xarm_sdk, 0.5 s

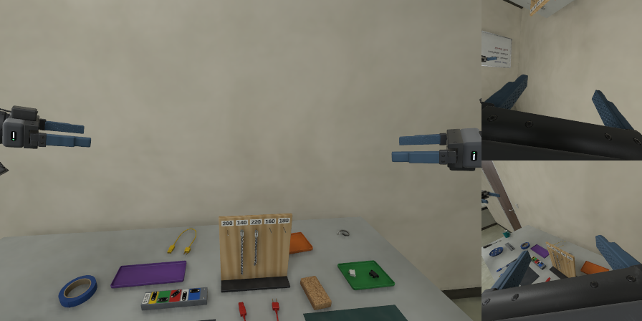R 567 -446 591, 74 64 -21, 66 -74 9, 110. L 713 278 613, 50 -82 -26, 86 50 8, 110. Base. Camera 153 -15 727, 93 -15 -33, -15 -99 0
right.set_servo_cartesian([566.8, -445.9, 591.2, 157.7, -76.9, 63.5])
right.set_gripper_position(850)
left.set_servo_cartesian([713.1, 277.7, 612.9, 163.1, 74.4, 103.9])
left.set_gripper_position(850)
base.move(0.0, 0.0, 0.0)

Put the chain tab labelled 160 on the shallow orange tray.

right.set_servo_cartesian([605.1, -390.5, 584.9, 180.5, -72.5, 41.2])
left.set_servo_cartesian([714.4, 277.9, 612.4, 163.0, 74.4, 103.8])
